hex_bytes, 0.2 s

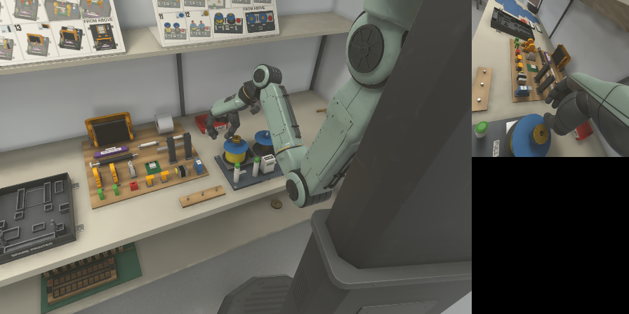R -7 624 812, 0 100 0, -97 0 24, 23, tips 19 44 145, 31 86 150, 8 87 150, -14 48 80. Base. Camera 747, 4 67 75, 100 -6 0

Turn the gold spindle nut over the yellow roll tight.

77B7508028117FF7D6A598017A0815800800800800800800800800800800800800
